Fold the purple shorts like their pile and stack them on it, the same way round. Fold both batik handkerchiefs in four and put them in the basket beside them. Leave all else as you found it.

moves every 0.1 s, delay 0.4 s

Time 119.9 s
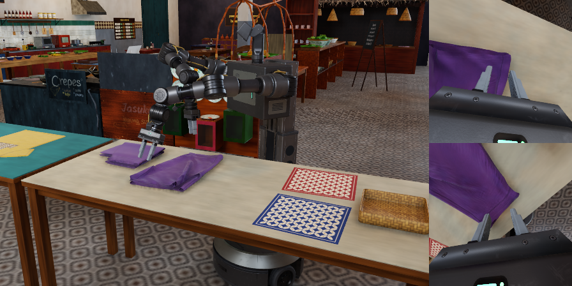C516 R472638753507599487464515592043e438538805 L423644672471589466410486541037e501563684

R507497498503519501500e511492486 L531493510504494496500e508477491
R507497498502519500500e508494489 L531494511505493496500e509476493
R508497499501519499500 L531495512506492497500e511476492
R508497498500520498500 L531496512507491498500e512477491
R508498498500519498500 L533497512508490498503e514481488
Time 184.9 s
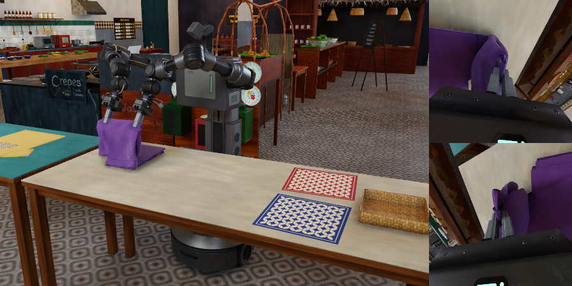C516 R362624743474584453533554578008e352540824 L403624723468584456467447422008e475537732

R506516516502500500500e497505503 L506516515501500499500
R506515517502500499500e498503503 L507515516501500499500
R506514517 L507514517
R506513517501500500500 L507514517501500500500
R507514518 L507514517
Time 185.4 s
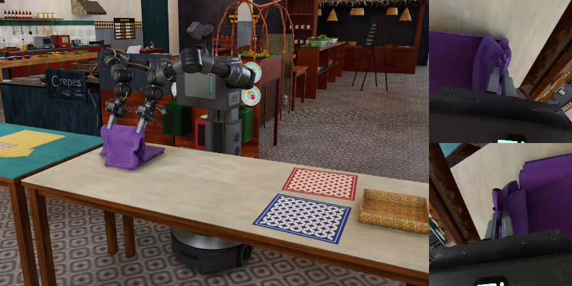C516 R364633750474585454533553578008e350545825 L405633730468585457467448422008e472542733

R507514517502500499500 L507513518502500499500
R507514518 L507513518
R507513518502500499500 L507513518502500499500e494505506
R507512519502500499500 L508513518502500499500
R507512519503500499500 L508512519502500499500
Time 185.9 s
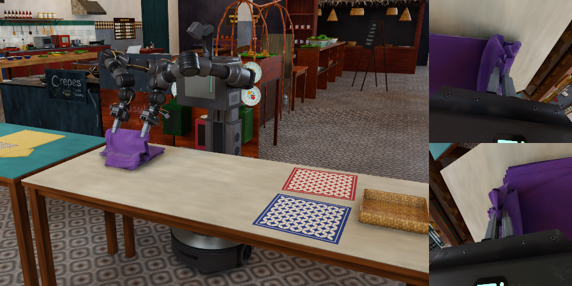C516 R367640759475586456534550580008e348548827 L409640739469586459466450420008e468546735

R507512519503500499500 L508512519502501499500
R507511519503500499500 L508511519503501498500
R508511519503500499500 L508511519
R508511520503500499500e496515504 L508510519502500499500
R508511520e496516504 L508510520503500499500
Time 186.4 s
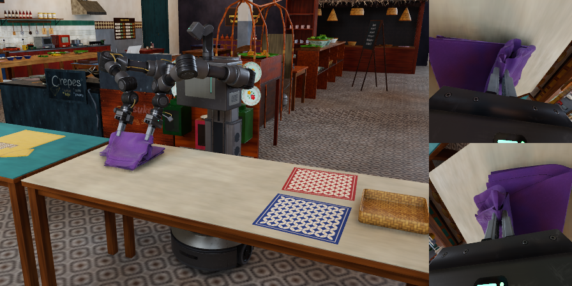C516 R371647768477588459535547581008e346552829 L412647748470588462465453419008e465550738

R508510520502500499500 L508510520503500499500
R508509520503501499500 L509510519503500498500
R509509520504500499500 L510509519503500498500
R509509519504500499500 L510508519e495504507
R507507516 L507506516502500499500e496503506
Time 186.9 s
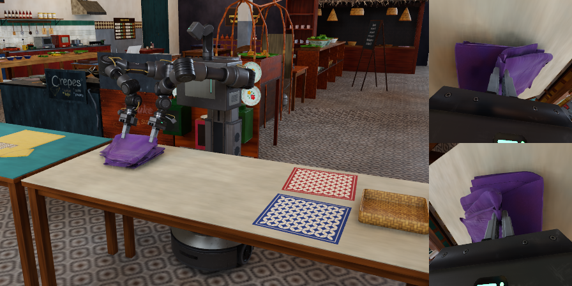C516 R375652778478590463536543583008e344558831 L416652759472590467463458417008e462554741

R505504512501500499500 L505505512e497501505
R503502506501500499500
hold
L501500500501500500500
hold
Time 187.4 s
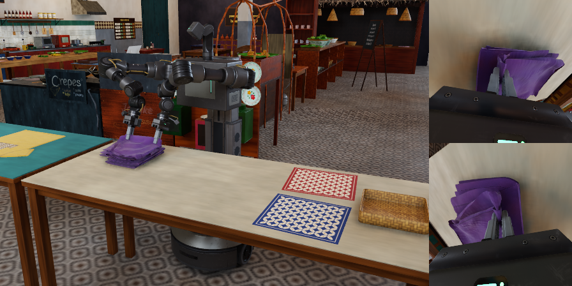C516 R379656787480592467536538585008e344560831 L420656767474592470462462415008e460557744

hold
L500499501
hold
hold
hold
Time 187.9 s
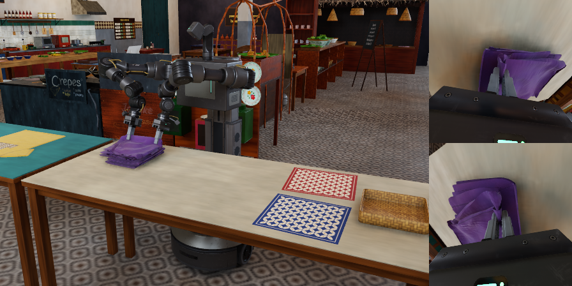C516 R379656787480593468537538585008e344560831 L420657767474592471462462415008e460557744

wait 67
R500500501500500500530 L501500500500500500530
hold
hold
hold
L500500500
hold
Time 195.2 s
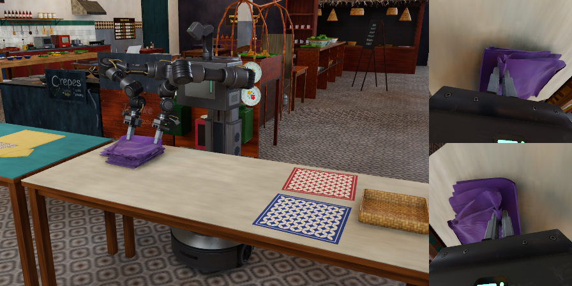C516 R379657787480592468537538585022e344560831 L420656767474592470462462415008e460556745

hold
hold
R502498503504500499503 L502498504504501499500
R504495507507500497504 L505495507508501497504
R506487510509501496500 L508488509510502496500
R506481512509501495500 L508481510510502496500
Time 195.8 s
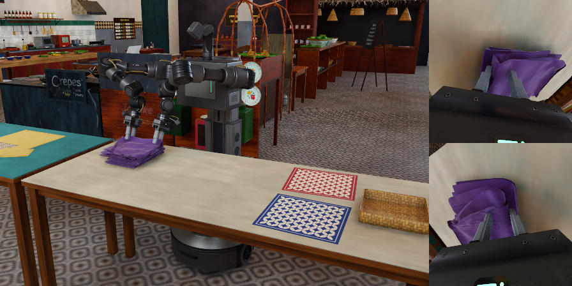C516 R379657787480593468537538585038e344560831 L420657767474592471462462415038e460557745

R506476511508500495500 L508475509508503497500
R505474508506500496500 L507473507506503497500
R503472504505500497500e504471508 L507472503505503497500
R502471499504500497500 L507472498504503497500
R500473495503500497500 L507474492503503498500
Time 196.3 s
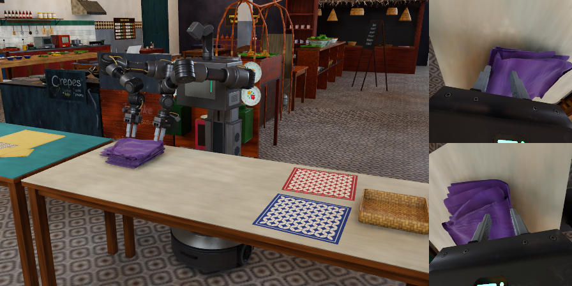C516 R381651792486597480539524589042e345552832 L423651771479596484458477412042e465552737

R499475491502500497500 L507475488502503498500
R496478488502500497500 L507477484502503498500
R495479485502500498500 L507480481502503498500e520483486
R494481483502501498500 L507482478502503498500
R494484482 L506484478
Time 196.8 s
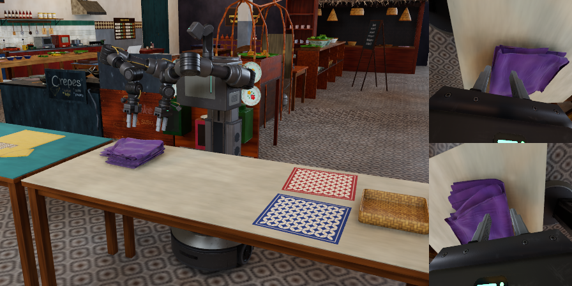C516 R382637792491599487540515590042e347540837 L427637771482598493453485413042e473543731

R494488485501500499500 L504488481501501499500
R495492490 L503492487501501499500
R497496495 L501496493
L500499498
hold
